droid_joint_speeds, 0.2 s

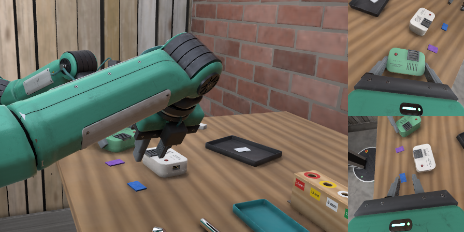R joints 60 42 -47 78 -83 95 -72, 657 -264 922, -12 56 -82, 98 20 0, 34. L joints 44 19 -47 100 -133 72 0, 644 -20 872, 40 -55 -74, -81 -58 -1, 96. Torso joints 593. Camera 491 -905 1171, 30 92 -26, 95 -30 4

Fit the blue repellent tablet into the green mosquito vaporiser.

[-0.15, 0.04, -0.03, -0.02, 0.03, 0.02, -0.41, 0.69, 0.00, 0.00, 0.00, 0.00, 0.00, 0.00, 0.00, 0.22, 0.000]
